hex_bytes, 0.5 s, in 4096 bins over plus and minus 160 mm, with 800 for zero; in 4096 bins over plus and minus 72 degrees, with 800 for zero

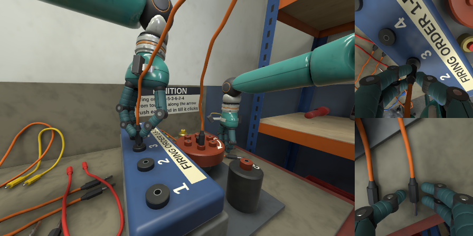R 198 225 444, -1 100 0, 0 0 100, 23, tips 0 -21 145, 12 19 146, -12 19 146. L -76 80 231, -14 97 -20, 95 8 -29, 3, tips 0 9 145, 12 -11 146, -12 -9 146. Base. Head -4 13. Camera 1074, 0 23 97, 100 0 0

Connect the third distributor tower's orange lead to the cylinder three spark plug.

800800800800800800DC88008538078007CD7FF8007D2801801805852800800800FFF8007EE7EF8008008008007DC821800800800800800
